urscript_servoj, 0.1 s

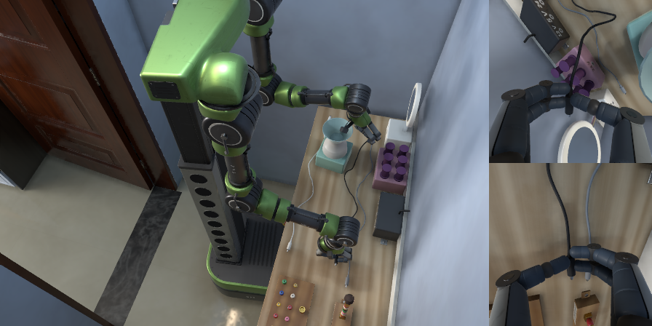R joints 8 -8 86 -3 -103 -7, 384 -263 854, 26 0 -97, 97 -1 26, 1, tips 0 -9 124, 12 8 129, -12 11 130. L joints -17 -6 116 -19 -111 -37, 473 125 1053, 49 -22 -84, -48 74 -47, 2, tips 0 9 123, 12 -9 130, -12 -11 131. Torso joints 828. Base. Camera 282 -830 2318, -17 53 -83, 98 16 -10
servoj([0.1359, -0.1315, 1.5032, -0.0528, -1.8053, -0.1245]) # right
rq_move(252) # right
set_thumb([0.000, -0.009, 0.124]) # right
set_index([0.012, 0.008, 0.129]) # right
set_middle([-0.012, 0.011, 0.130]) # right
servoj([-0.3016, -0.1090, 2.0309, -0.3401, -1.9313, -0.6446]) # left
rq_move(252) # left
set_thumb([0.000, 0.009, 0.123]) # left
set_index([0.012, -0.009, 0.130]) # left
set_middle([-0.012, -0.011, 0.131]) # left
set_torso([0.828])
set_base([0.000, 0.000, 0.0000])

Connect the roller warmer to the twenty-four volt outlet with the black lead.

servoj([0.0128, -0.1677, 1.5610, -0.1333, -1.7365, -0.3656]) # right
rq_move(255) # right
set_thumb([0.000, 0.005, 0.114]) # right
set_index([0.012, -0.008, 0.119]) # right
set_middle([-0.012, -0.006, 0.118]) # right
servoj([-0.4405, -0.0126, 1.8139, -0.5684, -1.9570, -0.8456]) # left
rq_move(255) # left
set_thumb([0.000, -0.006, 0.114]) # left
set_index([0.012, 0.007, 0.119]) # left
set_middle([-0.012, 0.008, 0.118]) # left
